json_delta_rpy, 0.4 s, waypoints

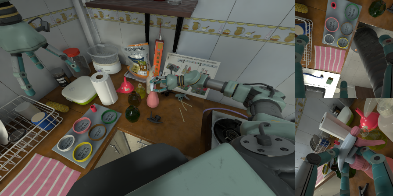R 566 -271 204, 55 77 -33, -13 -31 -94, 38, tips 0 -18 149, 25 21 152, -24 18 152. L 506 147 443, 0 0 -100, 0 -100 0, 142, tips 0 82 147, 71 -41 147, -71 -41 147. Base. Head -23 49. Camera 98 -32 671, 60 -26 -75, -39 -92 0

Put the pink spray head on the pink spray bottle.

{"right": {"position": {"x": -1.4, "y": -4.8, "z": -0.5}, "grip": 0.16, "thumb": {"thumb_x": 0.0, "thumb_y": 13.6, "thumb_z": -5.9}, "index": {"index_x": -4.7, "index_y": -10.2, "index_z": -2.1}, "middle": {"middle_x": 3.3, "middle_y": -7.4, "middle_z": -1.2}}, "left": {"position": {"x": 0.2, "y": 0.0, "z": -0.1}, "rotation": {"roll": 0.0, "pitch": -0.1, "yaw": 0.0}}, "base": {"forward": 0.1, "left": 0.0, "turn_left": 0.0}}
